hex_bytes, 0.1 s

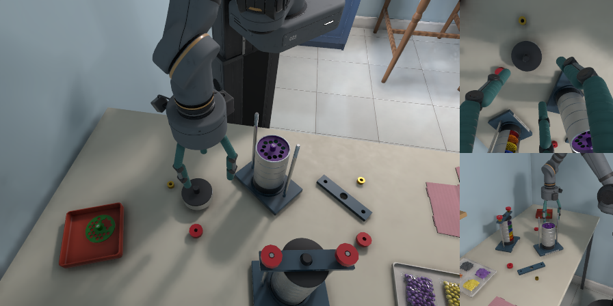R -63 534 344, 1 100 1, -19 -1 98, 93. Base. Camera 657, -2 81 59, 100 2 0

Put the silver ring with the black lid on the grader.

8757FF8AB800800800464800800800
